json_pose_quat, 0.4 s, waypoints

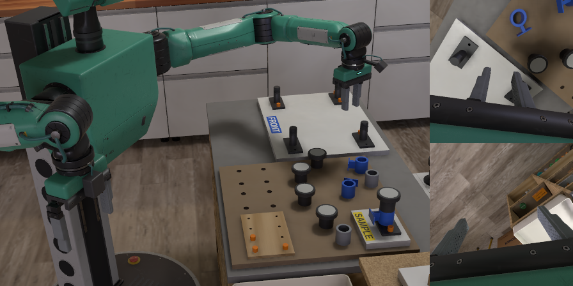R 424 -511 331, 0 0 -100, 0 100 0, 110. L 647 420 199, 0 0 -100, -48 -88 0, 33. Base. Camera 1037 -1128 942, -42 77 -48, 89 46 -5
{"right": {"position": [0.424, -0.511, 0.331], "rotation": [0.001, 0.000, -1.000, 0.000], "gripper": 0.110}, "left": {"position": [0.647, 0.420, 0.199], "rotation": [0.001, -0.969, 0.249, 0.000], "gripper": 0.033}, "base": [0.000, 0.000, 0.000]}

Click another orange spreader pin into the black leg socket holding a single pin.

{"right": {"rotation": [0.000, 0.000, -1.000, -0.001]}, "left": {"position": [0.644, 0.273, 0.199], "rotation": [-0.002, -0.969, 0.249, 0.000]}}
